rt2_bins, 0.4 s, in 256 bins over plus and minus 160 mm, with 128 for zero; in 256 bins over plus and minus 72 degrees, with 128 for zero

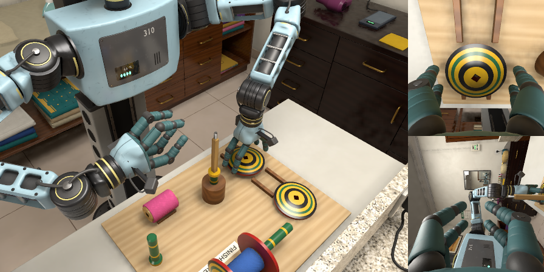R 417 -112 323, 1 99 14, 0 14 -99, 28, tips 19 -22 131, 19 22 131, -19 22 131, -19 -22 131. L 397 154 48, -1 0 -100, 0 -100 0, 112, tips 19 68 130, 19 -68 130, -19 -68 130, -19 68 130. Base. Camera 831 -404 769, -55 49 -68, 66 75 1

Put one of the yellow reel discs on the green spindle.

0 128 128 128 128 128 128 190 128 128 128 128 128 128 128 128 128 128 128 128 128 128 120 128 128 128 49 128 114 129 128 142 129 128 142 129 128 114 129 128 128 128
